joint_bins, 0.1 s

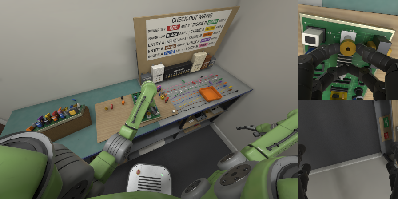R joints 56 -16 91 40 66 -155 -2, 319 -543 126, 0 0 -100, 98 20 0, 126, tips 18 -74 147, 18 74 147, -18 74 147, -18 -74 147. L joints -22 -12 71 57 56 -148 22, 487 50 78, 7 4 -100, -51 86 0, 19, tips 19 17 147, 18 -18 147, -18 -6 142, -18 6 143. Torso joints 724. Base. Camera 109 5 704, 61 5 -79, 9 -100 0

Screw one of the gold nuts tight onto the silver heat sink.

128 128 128 128 128 128 128 255 128 128 128 128 128 128 128 128 128 128 128 128 129 131 120 137 134 126 85 7 128 128 128 128 128 128 128 128 128 128 128 128 128 128 128 128
